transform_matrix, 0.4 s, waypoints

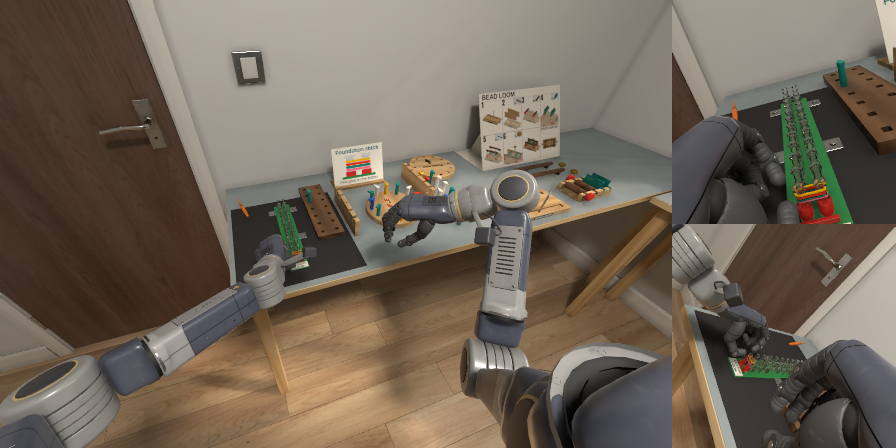R 493 -293 172, 22 27 -94, 60 72 35, 14, tips 15 32 124, 21 62 126, 3 62 125, -13 62 122, -27 64 110. L 661 -72 24, 40 -37 -84, -92 -17 -36, 5, tips 18 -32 107, 18 -61 108, 7 -43 74, -10 -40 66, -21 -39 59. Base. Camera 114 -28 597, 72 -24 -65, -32 -95 0
right matrix: -0.767 0.603 0.221 0.493 0.642 0.719 0.266 -0.293 0.001 0.346 -0.938 0.172; gripper: 0.014; thumb: 0.015 0.032 0.124; index: 0.021 0.062 0.126; middle: 0.003 0.062 0.125; ring: -0.013 0.062 0.122; little: -0.027 0.064 0.110
left matrix: 0.013 -0.917 0.399 0.661 -0.915 -0.172 -0.366 -0.072 0.404 -0.360 -0.841 0.024; gripper: 0.005; thumb: 0.018 -0.032 0.107; index: 0.018 -0.061 0.108; middle: 0.007 -0.043 0.074; ring: -0.010 -0.040 0.066; little: -0.021 -0.039 0.059
base: 0.000 0.000 0.000

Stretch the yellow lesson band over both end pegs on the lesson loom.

right matrix: -0.767 0.603 0.221 0.493 0.642 0.719 0.266 -0.293 0.001 0.345 -0.938 0.172; thumb: 0.015 0.033 0.124; index: 0.021 0.061 0.126; middle: 0.003 0.061 0.125; little: -0.027 0.063 0.109
left matrix: 0.013 -0.917 0.399 0.659 -0.937 -0.150 -0.314 -0.063 0.348 -0.370 -0.861 0.034; gripper: 0.010; thumb: 0.017 -0.026 0.107; index: 0.017 -0.067 0.108; middle: 0.006 -0.043 0.074; ring: -0.010 -0.040 0.065
